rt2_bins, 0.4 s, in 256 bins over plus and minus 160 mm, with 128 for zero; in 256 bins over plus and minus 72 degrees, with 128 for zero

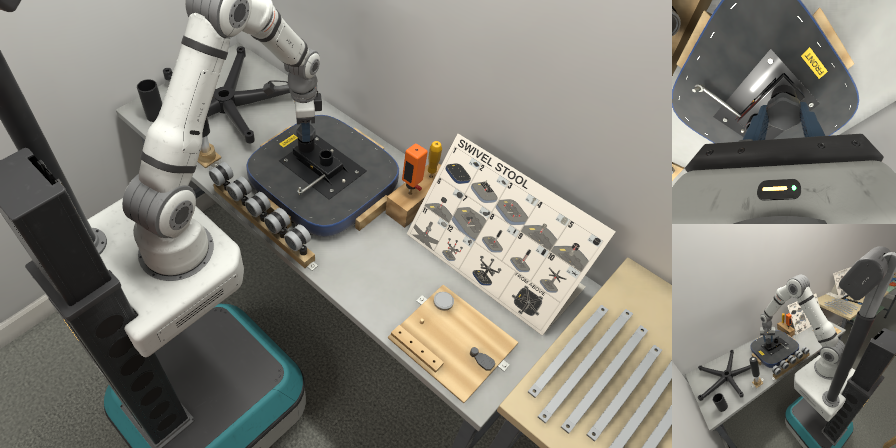R 548 110 830, 0 0 -100, 62 79 0, 43. Base. Camera -239 -814 1965, 43 44 -79, 72 -70 0

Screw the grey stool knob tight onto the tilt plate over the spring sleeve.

0 128 128 128 128 128 50 178 128 128 128
